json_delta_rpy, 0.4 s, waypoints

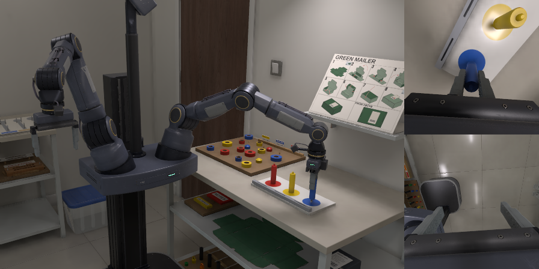R 282 -429 326, 0 0 -100, 0 -100 0, 110. L 594 467 88, -1 0 -100, -44 90 0, 23. Base. Camera 1526 -768 754, -77 56 -30, 59 81 1

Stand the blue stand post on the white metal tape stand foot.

{"right": {"position": {"x": -0.1, "y": 0.0, "z": 0.0}}, "left": {"position": {"x": -0.3, "y": 0.0, "z": -12.2}, "grip": 0.16}, "base": {"forward": -0.1, "left": 0.0, "turn_left": 0.0}}
